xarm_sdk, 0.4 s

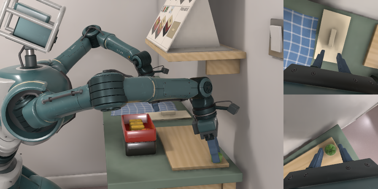R 574 -329 834, 23 -9 -97, -38 -92 0, 49. L 494 162 850, 25 -1 -97, -5 -100 0, 39. Base. Camera 193 -1305 1281, 16 96 -24, 99 -17 -2
right.set_servo_cartesian([574.4, -328.9, 834.4, -179.9, -14.6, -22.6])
right.set_gripper_position(381)
left.set_servo_cartesian([494.2, 162.1, 850.2, 180.0, -14.6, -2.6])
left.set_gripper_position(305)
base.move(0.0, 0.0, 0.0)

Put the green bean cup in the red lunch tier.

right.set_servo_cartesian([574.4, -328.9, 835.4, -179.8, -14.6, -22.6])
right.set_gripper_position(351)
base.move(-0.2, 0.0, 0.0)
